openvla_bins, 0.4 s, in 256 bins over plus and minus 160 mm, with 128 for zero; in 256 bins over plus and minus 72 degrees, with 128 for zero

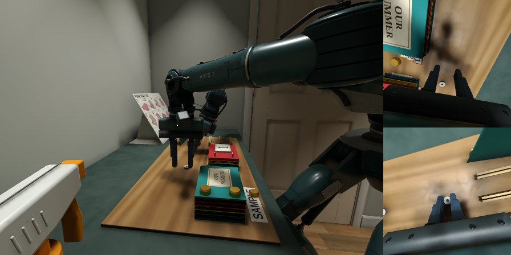R 12 78 690, -37 90 24, 14 -20 97, 15. L -24 94 475, 1 98 21, -99 -2 13, 32. Base. Camera 887, 0 -98 -21

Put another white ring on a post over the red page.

144 101 98 128 142 131 26 128 128 128 128 128 128 74 128 128 128
